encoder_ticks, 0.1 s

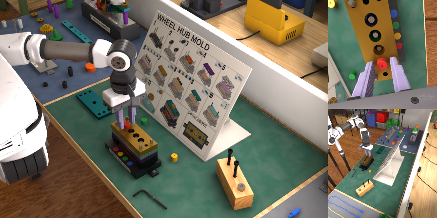R joints -84 97 83 131 80 91 43, 580 110 985, 0 0 -100, -100 1 0, 27. Torso joints 672. Base. Camera 56 -748 1861, 47 61 -64, 79 -61 0
1089,3148,2994,3540,2963,3080,2538,27,672,0,0,2048

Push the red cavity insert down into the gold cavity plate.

1090,3157,2975,3535,2943,3089,2540,27,672,0,0,2048
